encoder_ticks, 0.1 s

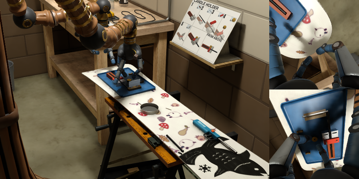R joints -17 29 -19 60 9 -87 -81, 663 71 831, 0 0 -100, -42 91 0, 28, tips 0 -24 179, 146 0 158, 0 24 179, -146 0 158. L joints 47 23 -58 85 12 -97 4, 657 333 874, 1 14 -99, -99 12 0, 26, tips 0 23 163, 146 0 158, 0 -23 163, -142 0 161. Torso joints 570. Base. Camera -425 -1400 1654, 54 71 -44, 80 -60 0
1852,2375,1828,2735,2152,1053,1127,28,0,-24,179,146,0,158,0,24,179,-146,0,158,2584,2313,1384,3011,2181,939,2088,26,0,23,163,146,0,158,0,-23,163,-142,0,161,570,0,0,2048

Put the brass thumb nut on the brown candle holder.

1850,2375,1828,2724,2152,1062,1128,29,0,-24,178,145,0,158,0,24,179,-145,0,158,2584,2313,1384,3010,2182,939,2088,26,0,23,163,146,0,158,0,-23,163,-147,0,157,570,0,0,2048
